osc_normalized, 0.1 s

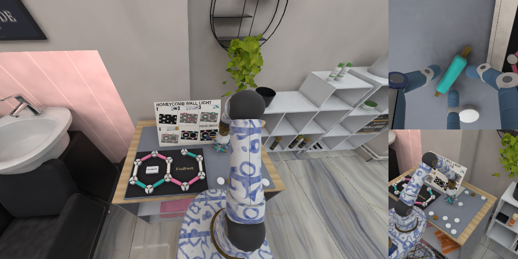R 506 -61 32, 0 0 -100, 86 -52 0, 41, tips 0 -29 147, 24 15 146, -25 15 146. Base. Head -4 47. Camera 20 145 748, 68 -5 -73, -7 -100 0

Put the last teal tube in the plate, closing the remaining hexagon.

[-0.001, 0.000, -0.003, 0.000, 0.000, 0.000, 0.43, 0.000, 0.000, 0.000, 0.000, 0.000, 0.000, 0.000, 0.000, 0.000, 0.000, 0.000, 0.000, 0.000, 0.000]
